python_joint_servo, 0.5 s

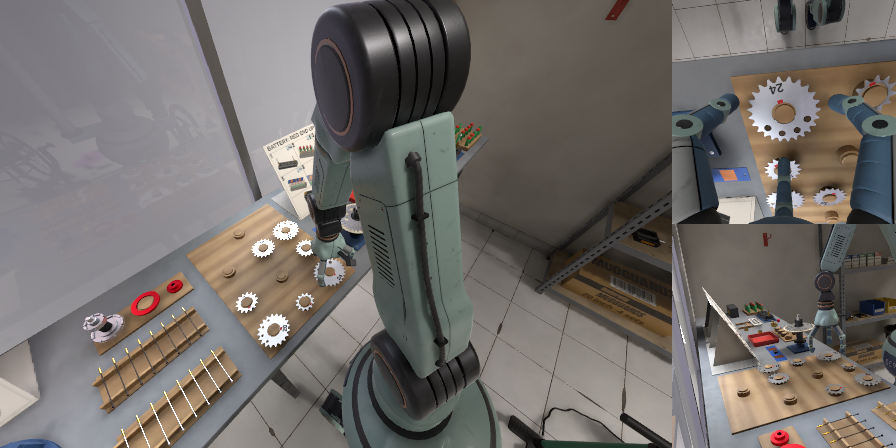R joints 24 13 137 8 24 -83, 282 -135 53, -1 0 -100, 62 79 0, 110, tips 0 -63 146, 54 32 146, -54 31 146. Torso joints 280. Base. Camera 23 149 673, 42 -52 -74, -77 -63 0
arm.servo_j([0.423, 0.233, 2.383, 0.133, 0.415, -1.449])
arm.gripper.move(0.110)
arm.move_thumb(0.000, -0.063, 0.146)
arm.move_index(0.054, 0.032, 0.146)
arm.move_middle(-0.054, 0.031, 0.146)
torso.move(0.280)
base.move(0.000, 0.000, 0.000)

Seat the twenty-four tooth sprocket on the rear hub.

arm.servo_j([0.423, 0.263, 2.388, 0.148, 0.377, -1.462])
arm.move_index(0.055, 0.032, 0.146)
arm.move_middle(-0.054, 0.032, 0.146)
